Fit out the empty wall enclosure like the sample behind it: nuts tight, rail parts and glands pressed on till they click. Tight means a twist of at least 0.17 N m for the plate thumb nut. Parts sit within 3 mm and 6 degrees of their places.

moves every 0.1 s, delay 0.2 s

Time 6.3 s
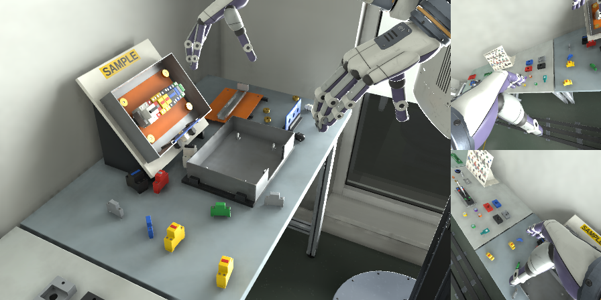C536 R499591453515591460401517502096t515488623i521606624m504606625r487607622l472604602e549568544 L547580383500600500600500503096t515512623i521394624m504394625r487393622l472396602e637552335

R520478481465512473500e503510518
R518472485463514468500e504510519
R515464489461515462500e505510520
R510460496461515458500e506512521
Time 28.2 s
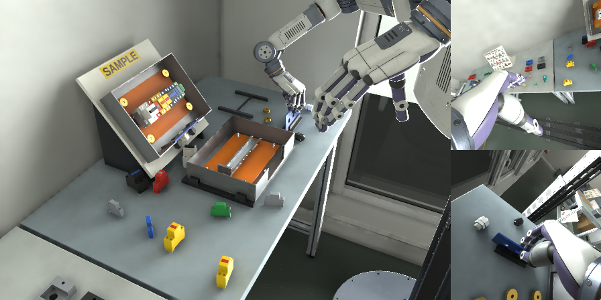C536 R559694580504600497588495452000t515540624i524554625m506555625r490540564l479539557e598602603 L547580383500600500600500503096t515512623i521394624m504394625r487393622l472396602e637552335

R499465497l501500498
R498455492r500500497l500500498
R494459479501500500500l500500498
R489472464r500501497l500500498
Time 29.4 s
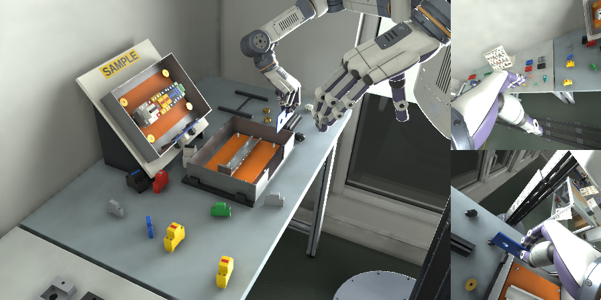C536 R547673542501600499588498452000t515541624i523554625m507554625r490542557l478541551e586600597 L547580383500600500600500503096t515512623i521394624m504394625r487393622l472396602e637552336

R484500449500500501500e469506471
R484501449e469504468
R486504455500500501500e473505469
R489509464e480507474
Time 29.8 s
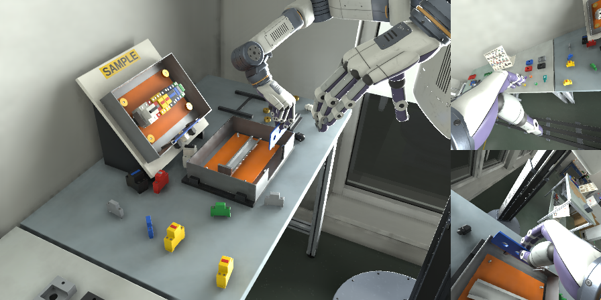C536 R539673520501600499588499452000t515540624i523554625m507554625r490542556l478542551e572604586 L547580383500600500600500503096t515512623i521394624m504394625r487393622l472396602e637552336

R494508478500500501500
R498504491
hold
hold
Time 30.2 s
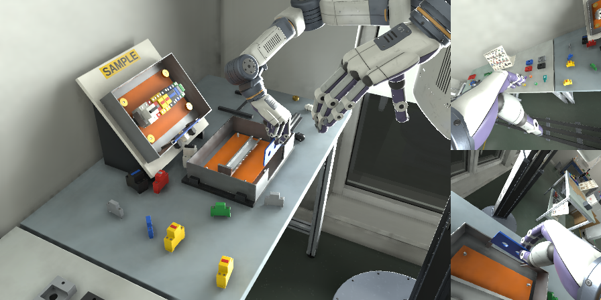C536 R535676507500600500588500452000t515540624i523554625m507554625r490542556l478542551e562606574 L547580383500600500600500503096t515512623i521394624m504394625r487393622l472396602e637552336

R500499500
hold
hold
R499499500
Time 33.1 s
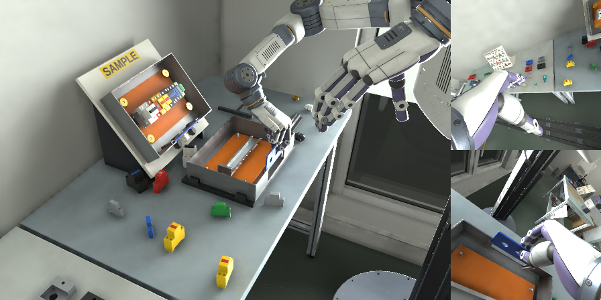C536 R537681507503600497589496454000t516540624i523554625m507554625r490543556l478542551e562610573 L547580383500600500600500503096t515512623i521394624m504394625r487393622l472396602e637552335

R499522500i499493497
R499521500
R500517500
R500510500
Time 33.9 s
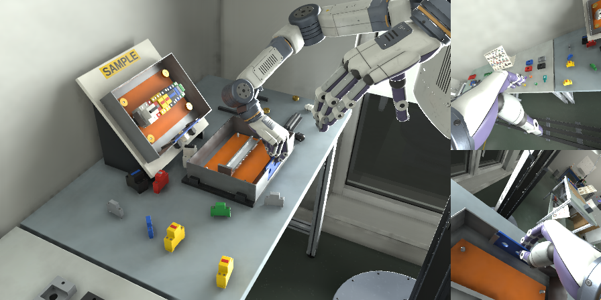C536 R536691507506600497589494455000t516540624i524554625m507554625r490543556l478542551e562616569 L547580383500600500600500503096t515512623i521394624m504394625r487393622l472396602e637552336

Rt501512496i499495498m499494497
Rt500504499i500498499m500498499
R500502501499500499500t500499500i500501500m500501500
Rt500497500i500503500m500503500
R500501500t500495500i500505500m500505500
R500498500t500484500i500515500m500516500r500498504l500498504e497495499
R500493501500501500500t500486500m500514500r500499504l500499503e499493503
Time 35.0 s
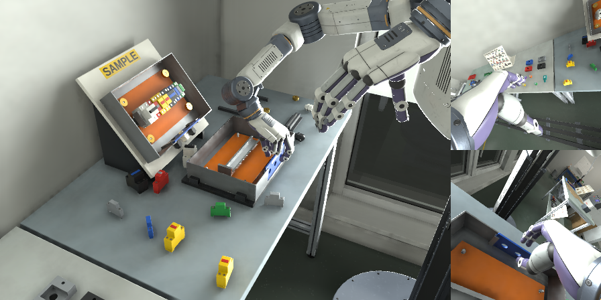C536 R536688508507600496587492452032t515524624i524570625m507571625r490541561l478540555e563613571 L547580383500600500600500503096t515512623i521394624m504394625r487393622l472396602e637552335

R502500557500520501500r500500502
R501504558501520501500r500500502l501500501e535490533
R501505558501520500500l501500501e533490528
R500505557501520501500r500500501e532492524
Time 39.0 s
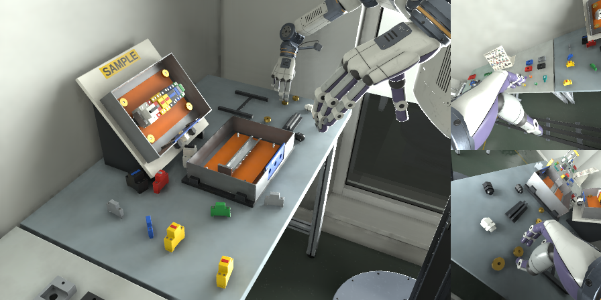C536 R557699613499600501468501405033t515523624i524570625m507571625r490540566l479539560e616599608 L547580383500600500600500503096t515512623i521394624m504394625r487393622l472396602e637552335

R500515499
R499509500
hold
R500501499
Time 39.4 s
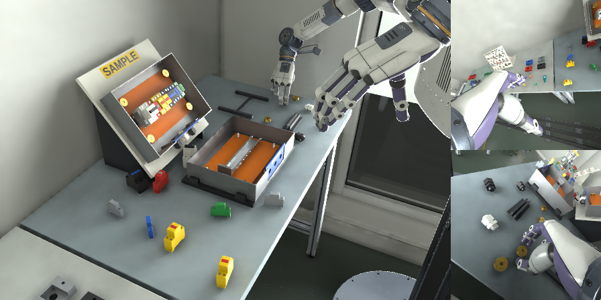C536 R557704613500600500468500405033t515523624i524570625m507571625r490540566l479539560e613603607 L547580383500600500600500503096t515512623i521394624m504394625r487393622l472396602e637552335

hold
hold
Rt500505500i500496500m500495500
Rt500511500i500490500m500489500
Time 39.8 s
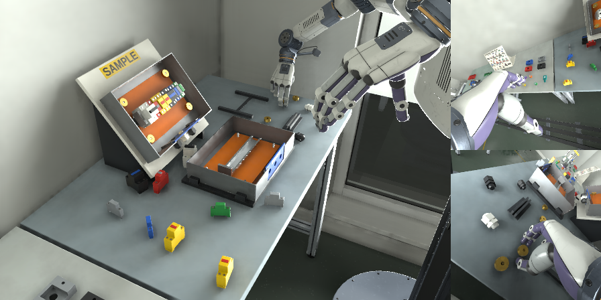C536 R557705613500600500468500405033t515523624i524570625m507571625r490540566l479539560e613604607 L547580383500600500600500503096t515512623i521394624m504394625r487393622l472396602e637552335

Rt499500500i500500501m499500500
Rt500506499i500498499m499498499r500500499l500501499
Rt501513497i499494498m499495498r500500497l501500497
Rt501518496i499491498m500491498l501501497
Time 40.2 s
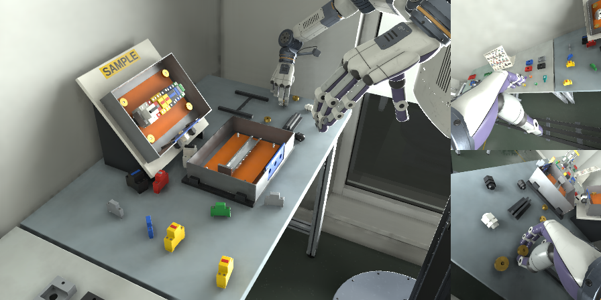C536 R557705613500600500468500405024t515528624i524566626m506566625r490540566l479539559e613604607 L547580383500600500600500503096t515512623i521394624m504394625r487393622l472396602e637552335

Rt501514496i499491498r500500497
Rt501514496i499490498m500494498r500500497l501500498
R500498499500501500500t501509497i499493498m500496498r500500497l500500498
R498486491500505500500m500496499r500500497l500500498
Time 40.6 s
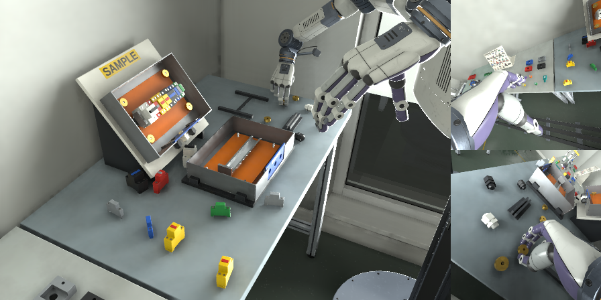C536 R557705613500600500468500405017t515532624i524564625m506563624r490540563l479540556e613604607 L547580383500600500600500503096t515512623i521394624m504394625r487393622l472396602e637552335

R496474481500509500500r500500497l500500498
R493472468500512500500l500501498
R491478457500514500500r500501498l500501498
R489484451500516500500
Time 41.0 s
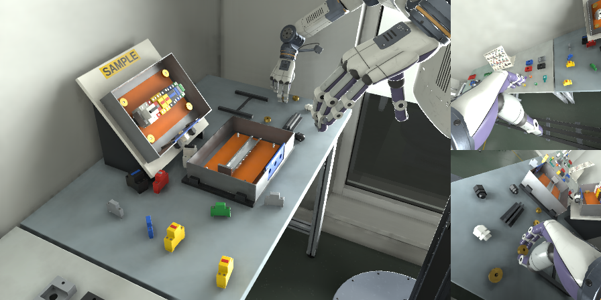C536 R556698608500600500460500408017t515531624i524564625m506563625r490540559l479540553e617598608 L547580383500600500600500503096t515512623i521394624m504394625r487393622l472396602e637552335

R488487450500516500500t502510497r500501498l500501499
R488488450500515500500r500501499l500501499
R489488450499515501500
R490489455499514501500r499501499
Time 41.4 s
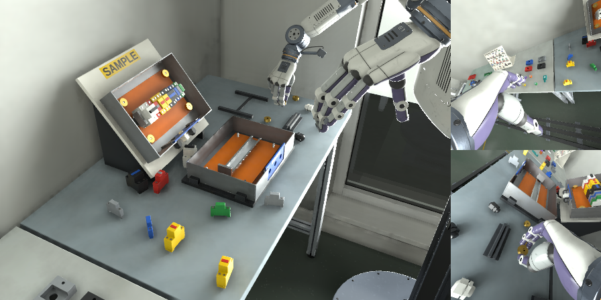C536 R551691587501600501440501420017t515531624i524564625m506563625r490541557l478541552e624591610 L547580383500600500600500503096t515512623i521394624m504394625r487393622l472396602e637552335

R491490458500513500500r499501499
R491491461500512500500t502513496i499493498m500495498r500501499
R491491462499512500500t502511497m500496498
R492492463499512500500t501510497i499494498
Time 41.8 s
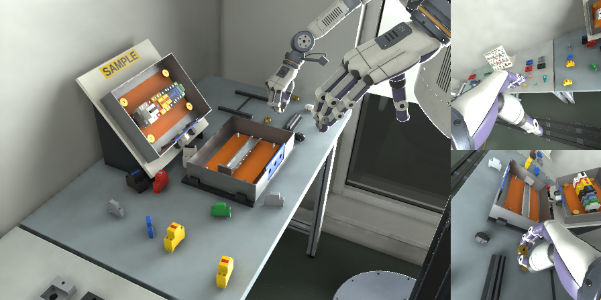C536 R546686567500600501425501434017t515532624i524564625m506563625r490542556l478542551e624591610 L547580383500600500600500503096t515512623i521394624m504394625r487393622l472396602e637552335

R492492462500512500500
R491492460500513500500m500497499
R490495458500513500500t501512496i499493498m500496498e477519495
R489506457500515500500t502514496i499492498m500495498e468525491
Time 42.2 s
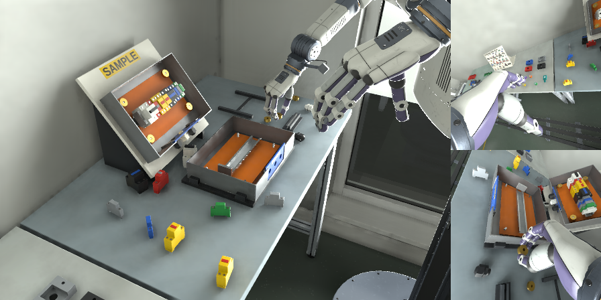C536 R543683550500600500415501448017t515531624i524564625m506563624r490543556l478542551e619595609 L547580383500600500600500503096t515512623i521394624m504394625r487393622l472396602e637552335

R489517463501515501500t502515496i498491498m499494498
R494527477500514501500
R498530491500511500500t502512496i498492497m500495498
R500519499500506500500t502514496i499491497m500494498
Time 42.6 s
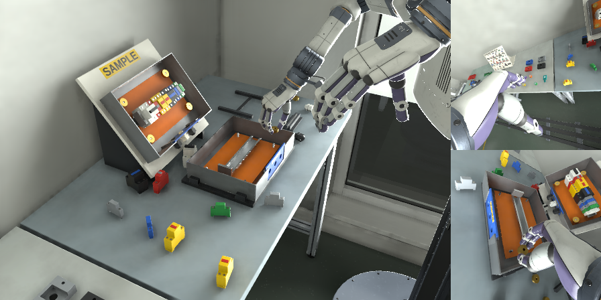C536 R539687536500600501407500464016t516532624i524564625m506563624r490543556l478542551e609604606 L547580383500600500600500503096t515512623i521394624m504394625r487393622l472396602e637552336

Rt501513496m500495498
Rt501509497i499493498m500497499
hold
hold
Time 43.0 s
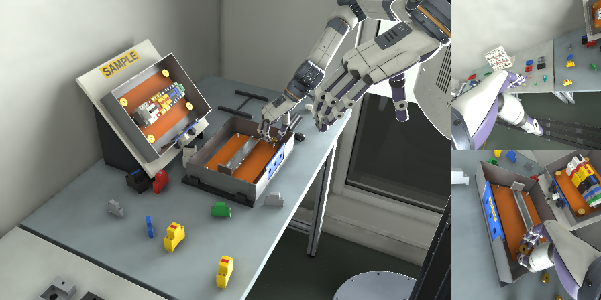C536 R538694535500600500404500472017t516532624i524564625m506562624r490543556l478542551e606610604 L547580383500600500600500503096t515512623i521394624m504394625r487393622l472396602e637552336

R500501500i499494499
R501503501
R501505500
R500506500
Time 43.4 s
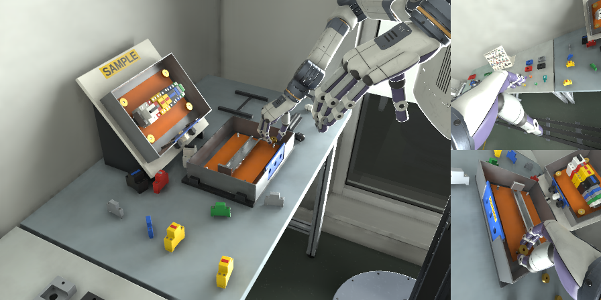C536 R538694535500600500404500472017t516531624i523564625m506562625r490543556l478542551e606610604 L547580383500600500600500503096t515512623i521394624m504394625r487393622l472396602e637552336

R500506500
R500506500
R500506500
hold
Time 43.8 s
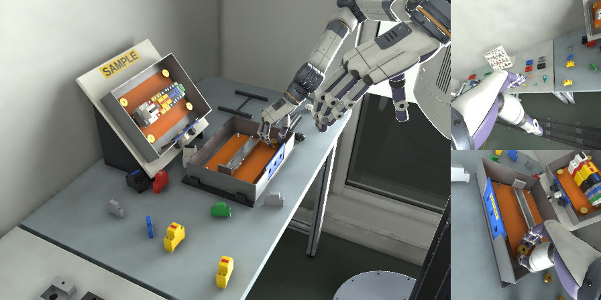C536 R539696535500600500404500472017t516531624i523564626m506562625r490543556l478542551e605611603 L547580383500600500600500503096t515512623i521394624m504394625r487393622l472396602e637552336

Rt501511497i499493498
Rt501513497m500496499
Rt500510497i499494498m500497499
Rt500508498i500495499m500498499
Rt500503499i500498499m500499499
Rt500499500i500501500m500501500
Rt500497500i499503500m500503500
Rt500495500i499505500m500505500
Rt500494500i500506500m500507501r500498503l500499501
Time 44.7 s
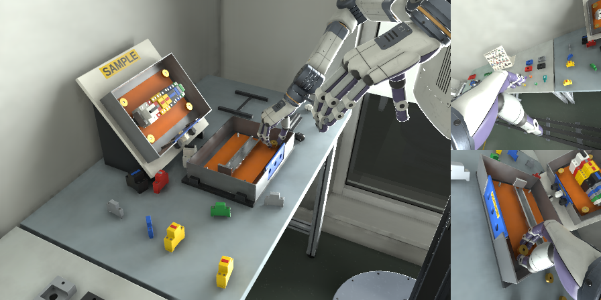C536 R539697535500600500404500472019t515530624i524564625m506563624r490543556l478542551e605612603 L547580383500600500600500503096t515512623i521394624m504394625r487393622l472396602e637552336

Rr500498506l501498505
Ri501502500r500498506l500499504
R500498500499499500500r500500503l500499502
R501479502499495500500r500500502l500500502
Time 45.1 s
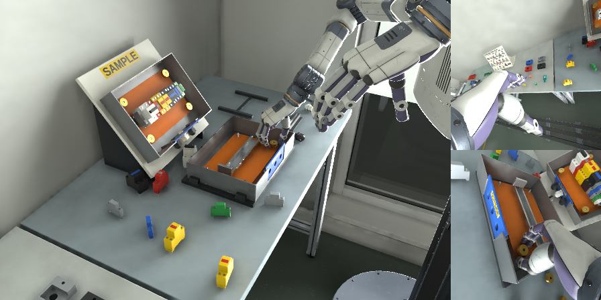C536 R539698535500600500404500472031t515524624i523571625m506570625r490541559l478540553e605612603 L547580383500600500600500503096t515512623i521394624m504394625r487393622l472396602e637552336

R502459506500489500500r500500502
R507458519501485500500
R513470534500483499500r500500502l500500502
R514487542499484499500r500500502
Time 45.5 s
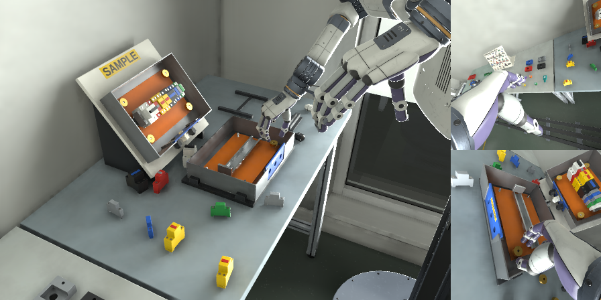C536 R539689536500600500407500464033t515523624i524571625m506570625r490540563l478540556e608606605 L547580383500600500600500503096t515512623i521394624m504394625r487393622l472396602e637552336

R513500542499486500500
R513507541500487500500l501500501
R513509538500488500500
R512510537500488500500
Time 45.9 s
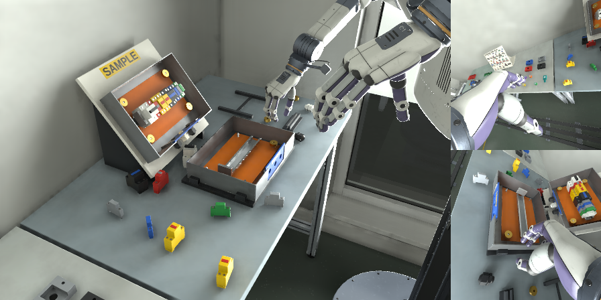C536 R545682554500600500418500442033t515523624i524571625m506570625r490540565l478540558e623592610 L547580383500600500600500503096t515512623i521394624m504394625r487393622l472396602e637552335

R512510538500487500500l500499501
R514510540500486500500
R515511543500485500500
R515512546500484500500
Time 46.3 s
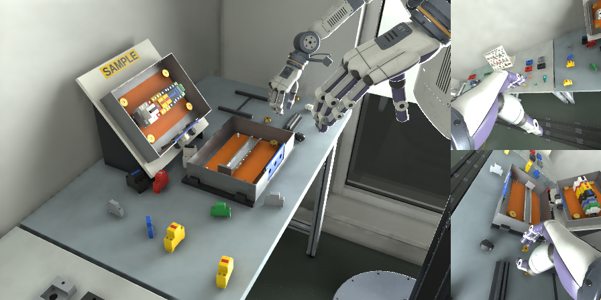C536 R550686568500600500428501430033t515523624i524571625m506570625r490540566l479539559e627589610 L547580383500600500600500503096t515512623i521394624m504394625r487393622l472396602e637552335

R516512550500483500500
R517512551500482501500
R518513552500482500500
R517513552500483500500
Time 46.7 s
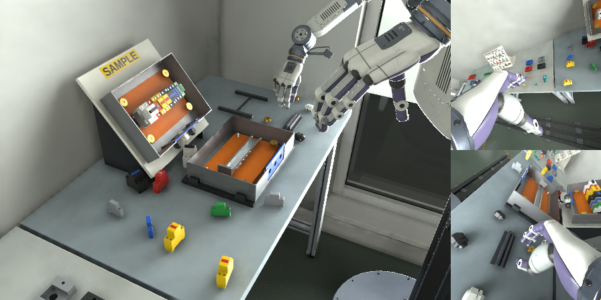C536 R557690588500600500446501416033t515523624i524571625m506570625r490540566l479539560e628589610 L547580383500600500600500503096t515512623i521394624m504394625r487393622l472396602e637552335

R517513551500483500500
R516513548501482500500
R514511542501483500500
R509507526501489500500
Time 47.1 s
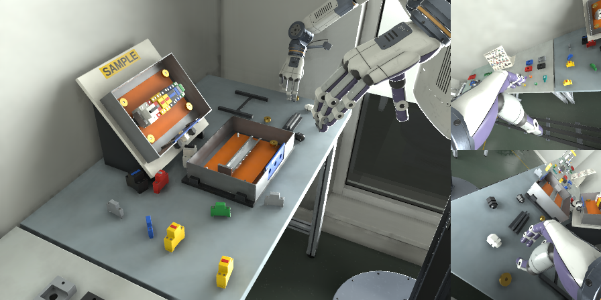C536 R564696610499600500469499405033t515523624i524571625m506570625r490540566l479539560e623593610 L547580383500600500600500503096t515512623i521394624m504394625r487393622l472396602e637552335

R503503510
hold
hold
R500508500501499499500
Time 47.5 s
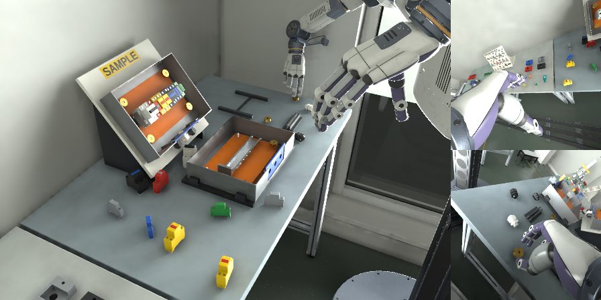C536 R568699621499600500485500401033t515523624i524571625m506570625r490540566l479539560e617599608 L547580383500600500600500503096t515512623i521394624m504394625r487393622l472396602e637552336

R500516501e487509497
R499516501500500499500
R498509501
R501504500
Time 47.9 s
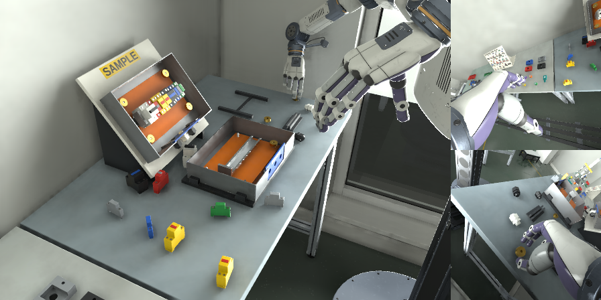C536 R569702621500600501486501401033t515523624i524571625m506570625r490540566l479539560e615601608 L547580383500600500600500503096t515512623i521394624m504394625r487393622l472396602e637552336

R501501500
hold
hold
Rt500505500i500494500m500494500
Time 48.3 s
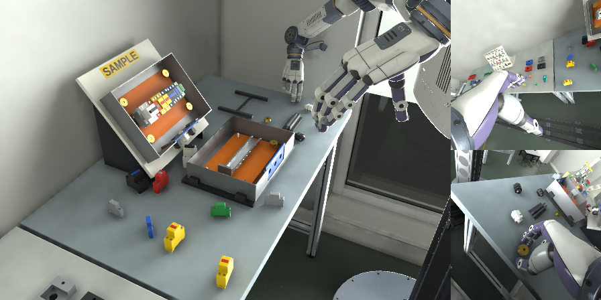C536 R568705622500600501485501401033t515523624i524571625m506570625r490540566l479539560e613603607 L547580383500600500600500503096t515512623i521394624m504394625r487393622l472396602e637552335

Rt500501500i500498500m500499500
Rt500506499i499497499m500497499r500500499l500500499
Rt500503500i500495500m500495500r500500501l501500500
Rt500505500i500496500m500496500r500500501
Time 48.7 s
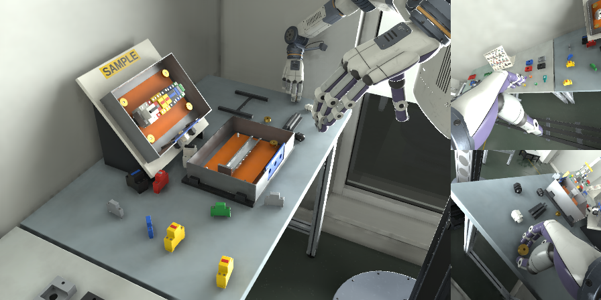C536 R568705622500600501485501401027t515526624i524568625m506567625r490540566l479539560e613603607 L547580383500600500600500503096t515512623i521394624m504394625r487393622l472396602e637552335

Rt500502501i500496501m500496501
Rt500498500i500497500m500498500
Rt500505499i499497499m500497499r500500499l500500499
Rt501512496i499495497m500495497r500500497l500500497
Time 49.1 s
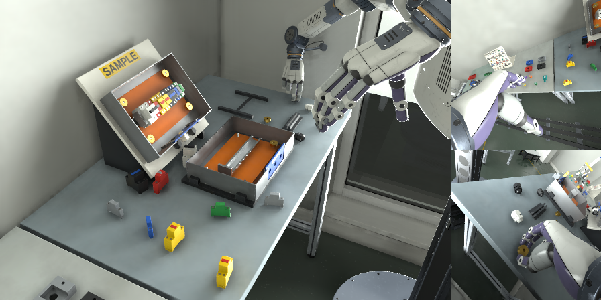C536 R568704621500600501485501401020t515528624i524564626m506563626r490540566l479539560e613603607 L547580383500600500600500503096t515512623i521394624m504394625r487393622l472396602e637552335

Rt501517495i499494498m500494497
R499498498i499493498r500500497l501500497
R495486493500498500500i499491498m500493498r500500497l501501497
R488474485500496500500m500493497
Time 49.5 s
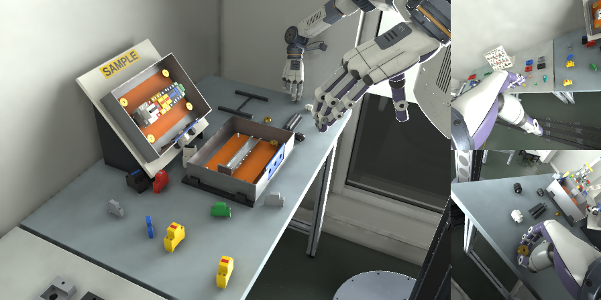C536 R568705622500600501485501401017t515531623i524564625m506562625r490540563l479539557e613603607 L547580383500600500600500503096t515512623i521394624m504394625r487393622l472396602e637552335

R479473474500495500500r500500497l500500498
R472479465500494500500l500500498
R468486460500494500500r499500497l500500498
R467489459499494500500
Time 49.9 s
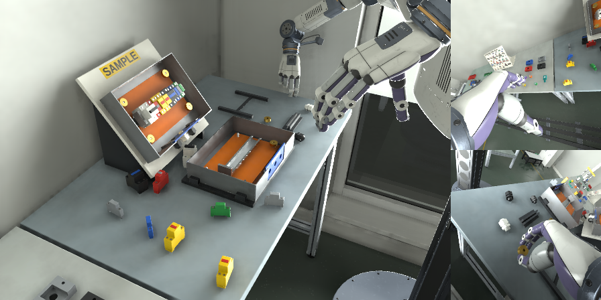C536 R562696613500600501491501400017t515531624i524563625m506562625r491540560l479539554e616598608 L547580383500600500600500503096t515512623i521394624m504394625r487393622l472396602e637552335

R467489459499494500500
R468489460499494500500t502515496r500501499l500501499
R469489460500494500500
R468489459500493500500e476503492
